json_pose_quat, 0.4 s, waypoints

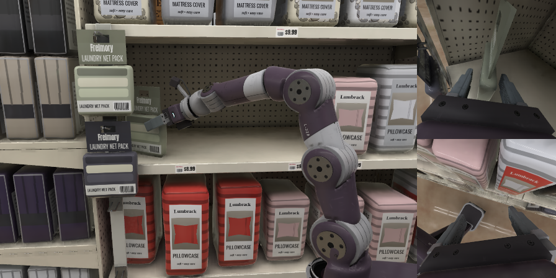R 362 -218 271, 27 24 -93, 66 -75 0, 94. L 326 692 496, 28 86 -42, 95 -31 0, 60. Camera -589 373 685, 96 16 -24, 17 -99 0
{"right": {"position": [0.362, -0.218, 0.271], "rotation": [0.068, -0.920, -0.345, -0.174], "gripper": 0.094}, "left": {"position": [0.326, 0.692, 0.496], "rotation": [0.317, -0.682, -0.495, -0.436], "gripper": 0.060}}

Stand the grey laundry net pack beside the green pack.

{"left": {"position": [0.324, 0.687, 0.495], "rotation": [0.317, -0.682, -0.495, -0.435], "gripper": 0.072}}
